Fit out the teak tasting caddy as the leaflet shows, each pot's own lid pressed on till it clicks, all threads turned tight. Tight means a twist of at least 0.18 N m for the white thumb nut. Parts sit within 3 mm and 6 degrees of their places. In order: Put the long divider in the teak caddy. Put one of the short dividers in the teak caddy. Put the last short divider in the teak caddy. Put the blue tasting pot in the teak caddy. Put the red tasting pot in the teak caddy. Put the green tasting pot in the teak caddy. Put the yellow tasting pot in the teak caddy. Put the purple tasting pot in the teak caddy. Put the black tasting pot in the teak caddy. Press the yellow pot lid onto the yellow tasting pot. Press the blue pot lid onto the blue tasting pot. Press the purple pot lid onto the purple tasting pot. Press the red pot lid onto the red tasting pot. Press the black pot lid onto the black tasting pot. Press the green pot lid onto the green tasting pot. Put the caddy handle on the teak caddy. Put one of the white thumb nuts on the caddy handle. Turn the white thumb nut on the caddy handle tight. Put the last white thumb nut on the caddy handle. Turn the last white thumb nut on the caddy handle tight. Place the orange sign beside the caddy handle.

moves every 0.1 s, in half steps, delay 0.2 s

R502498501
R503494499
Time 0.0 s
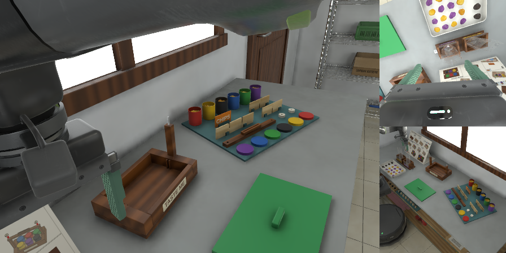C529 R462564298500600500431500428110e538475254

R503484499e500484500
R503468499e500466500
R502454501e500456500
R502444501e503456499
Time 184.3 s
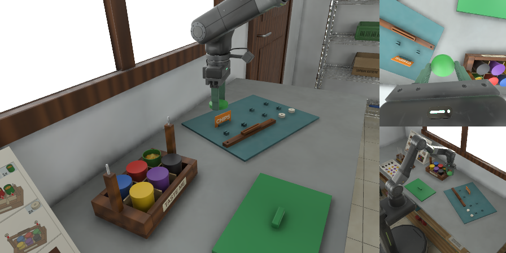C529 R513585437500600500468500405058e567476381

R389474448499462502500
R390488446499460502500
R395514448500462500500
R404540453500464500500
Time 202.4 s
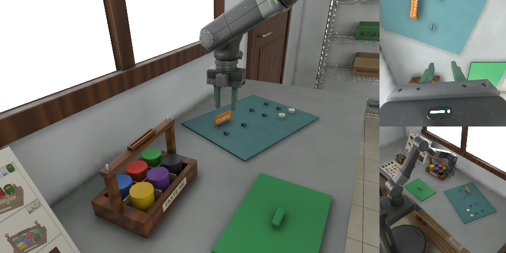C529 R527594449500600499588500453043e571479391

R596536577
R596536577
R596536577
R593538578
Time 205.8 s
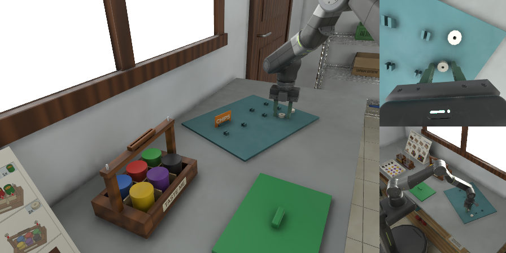C529 R589631500500600500588500453043e595509432

hold
hold
R501498496500500500475
hold
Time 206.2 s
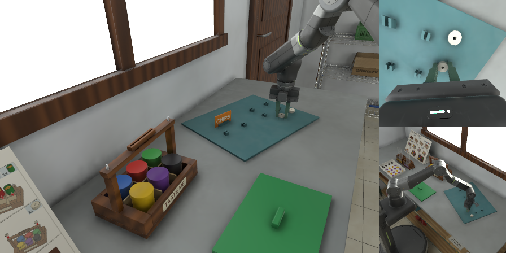C529 R589631500500600500588500453024e595510432

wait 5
R491478490
R478460477500496500500
R456448457502488501500
R436446437500480500500
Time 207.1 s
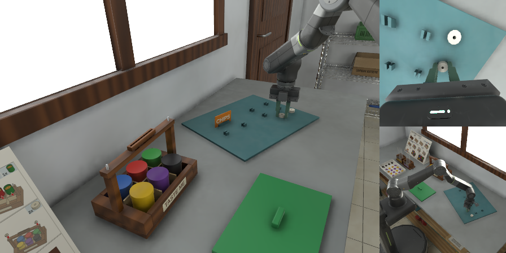C529 R588628499500600500588500453024e594506430

R421446423500476500500
R413448416500474500500
R410452413500474500500
R411454411498476499500
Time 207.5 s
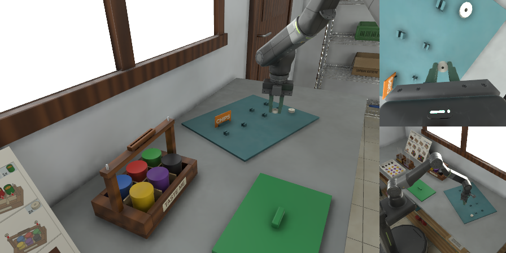C529 R573618485500600501594500467024e586493417

R411458411497476501500
R408458412499476502500
R408460412500476500500
R407462409500476500500
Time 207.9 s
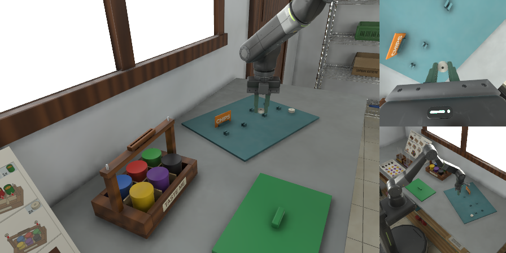C529 R556609469500600500599500483024e579485407

R407464409499476502500
R409464410499476502500
R409464410498478499500
R409464410498478499500
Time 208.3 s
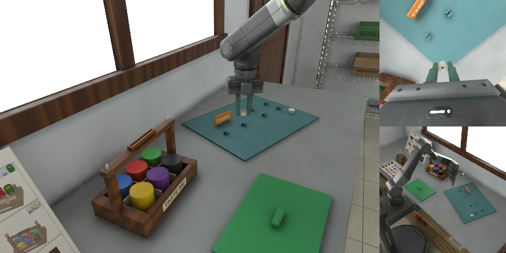C529 R536601450500600501600500501024e572479392

R406468411500476500500
R406468411499476502500
R409468410499476502500
R409468410499476502500
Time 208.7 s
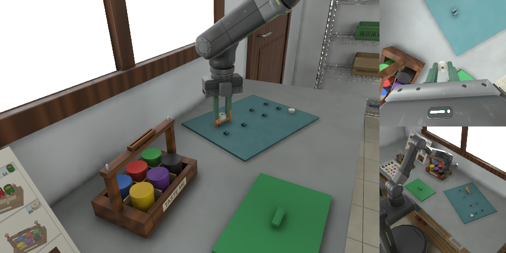C529 R515594430500600500598499519024e565476379

R407470409500478500500
R407472409500478500500
R408474412499476502500
R408476412497474501500
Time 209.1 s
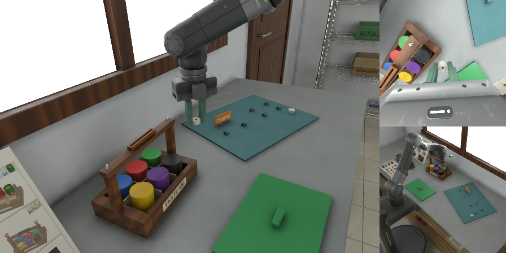C529 R495587411500600501593500536024e558477367

R407476409498474499500
R407480409500476500500
R407482409499474502500
R408486412499474502500
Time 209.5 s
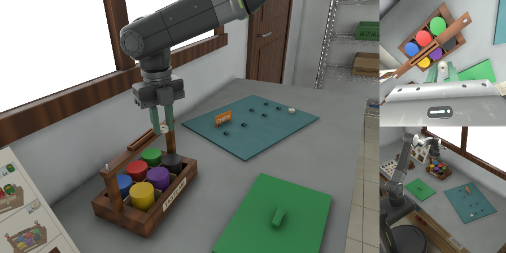C529 R474582391501600500585499553024e550482357

R416494419499474502500
R431502433499476502500
R456514457499486502500
R478524477
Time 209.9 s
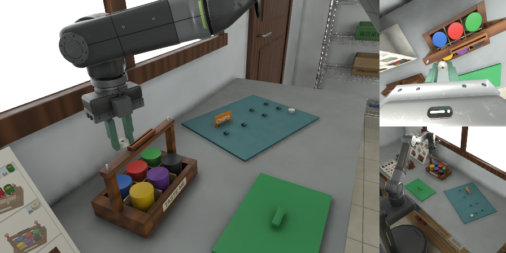C529 R452580370500600500571500570024e537495346

R494516494
R501504498500500500500
hold
R502498501
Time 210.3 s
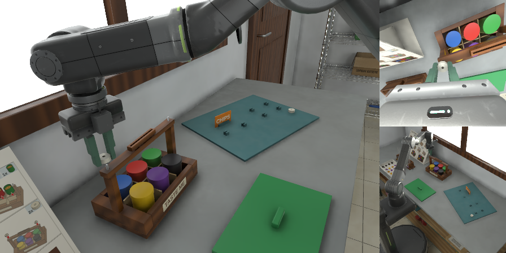C529 R447584366500600500569500573024e534499345

hold
R504500501
R504502501
R503506503499498502500
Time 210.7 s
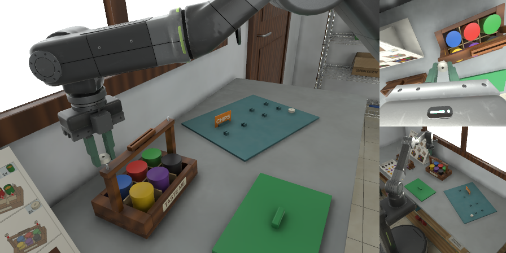C529 R447584366500600500569500573024e534499345

R503508503499486502500
R506508502500472500500
R504506501500464500500
R502506501500462500500
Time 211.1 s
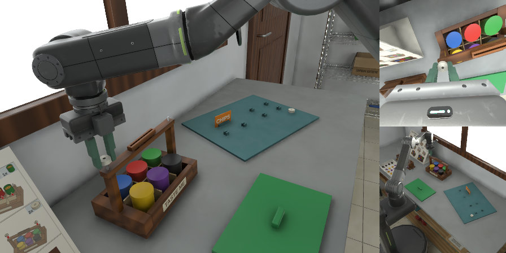C529 R447585366499600500563500578024e534499345

R502508501500462500500
R502512501500466500500
R502514501500492500500
R501508503500518500500
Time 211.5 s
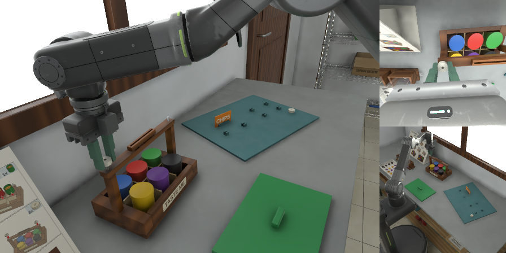C529 R448586366500600500542500591024e534500345

R501502503499520502500
hold
hold
R502500501499550502500
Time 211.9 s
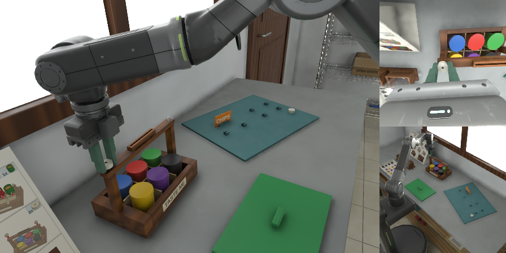C529 R448588366500600500545500589024e533501345

R502500501500598500500
R502500501500614500500
R502500501499616502500
R504500501500616500500
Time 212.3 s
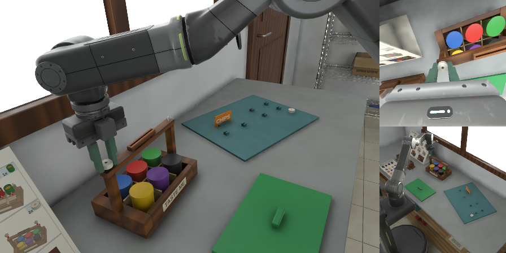C529 R448588366500600500580500561024e534500345

R504500501500616500500
R504500501502616501500
R504500501500616500500
R504500501500616500500
